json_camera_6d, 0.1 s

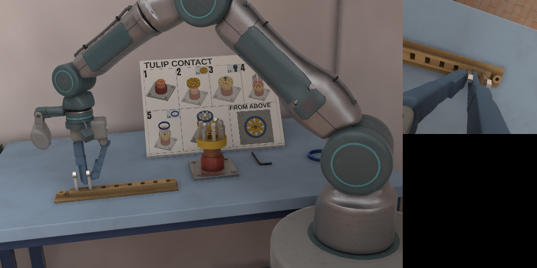R -279 107 1128, 5 95 31, -99 9 -12, 7. Camera 491, -4 -95 -32
{"arm": {"position": [-0.279, 0.107, 1.128], "rotation": [0.145, 0.300, -0.943, -0.988, 0.090, -0.124], "gripper": 0.007}}

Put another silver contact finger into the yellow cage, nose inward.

{"arm": {"position": [-0.279, 0.107, 1.128], "rotation": [0.146, 0.301, -0.942, -0.988, 0.089, -0.125], "gripper": 0.000}}
